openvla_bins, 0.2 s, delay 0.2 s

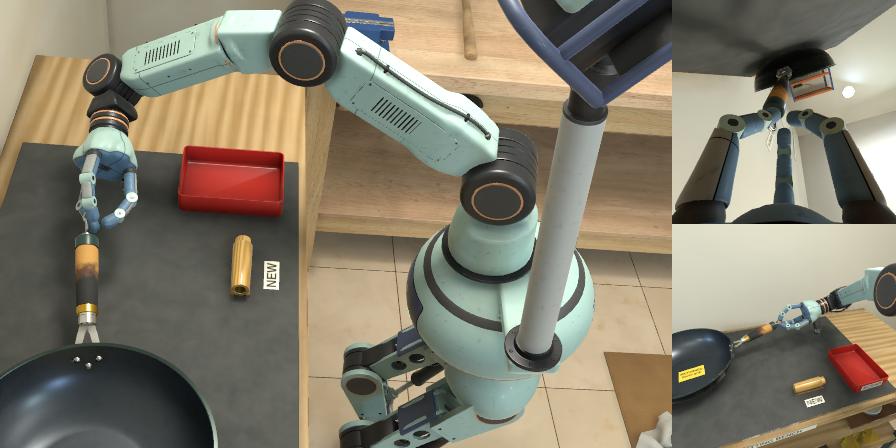R -351 -6 1289, 4 88 -47, 76 -33 -56, 14, tips 0 -13 147, 7 8 146, -18 11 146. Base. Camera 1102, 13 -69 -72

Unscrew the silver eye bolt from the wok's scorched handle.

128 128 128 129 137 122 91 128 129 128 128 128 128 128 128 128 128 128 128
